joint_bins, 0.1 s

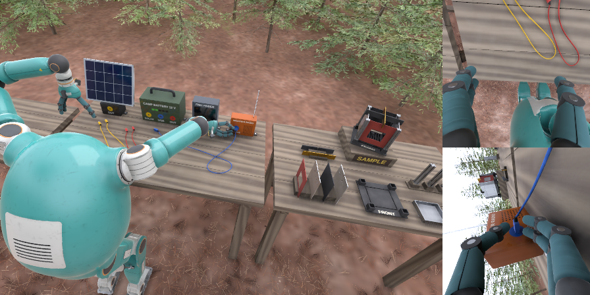R joints 99 53 -108 63 -145 95 135, 647 -520 54, 22 -96 -19, 6 21 -98, 21, tips 0 -19 145, 12 19 147, -12 18 147. L joints 116 78 -55 126 -61 103 -9, 360 184 249, 0 0 -100, 0 -100 0, 126, tips 0 75 145, 12 -74 147, -12 -74 147. Torso joints 405. Base. Camera -468 -557 950, 73 6 -68, 15 -99 8

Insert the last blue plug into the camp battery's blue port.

137 146 135 150 143 124 122 41 128 128 128 128 128 128 128 128 128 127 128 128 128 127 128 128 255 128 128 128 128 128 128 128 128 128 129 128 128 128
